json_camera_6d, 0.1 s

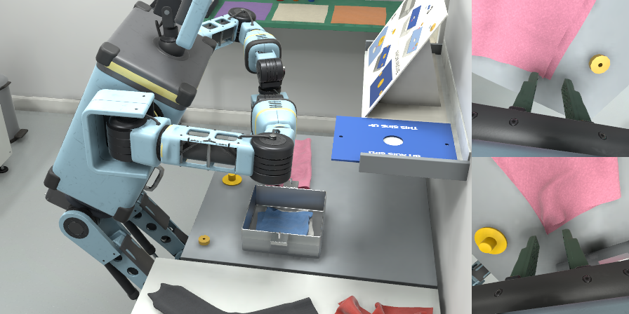R 94 46 1772, 1 85 52, 93 18 -32, 36. L 108 -85 1986, 3 85 52, -99 9 -9, 36. Base. Camera 1041, -2 -84 -53
{"right": {"position": [0.094, 0.046, 1.772], "rotation": [0.365, -0.489, 0.792, 0.931, 0.182, -0.317], "gripper": 0.036}, "left": {"position": [0.108, -0.085, 1.986], "rotation": [0.125, 0.515, -0.848, -0.992, 0.090, -0.092], "gripper": 0.036}, "base": [0.000, 0.000, 0.000]}

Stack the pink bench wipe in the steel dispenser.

{"right": {"position": [0.112, 0.042, 1.772], "rotation": [0.483, -0.456, 0.747, 0.875, 0.241, -0.419], "gripper": 0.036}, "left": {"position": [0.106, -0.085, 1.979], "rotation": [0.236, 0.494, -0.836, -0.971, 0.150, -0.186], "gripper": 0.036}, "base": [0.000, 0.000, 0.000]}
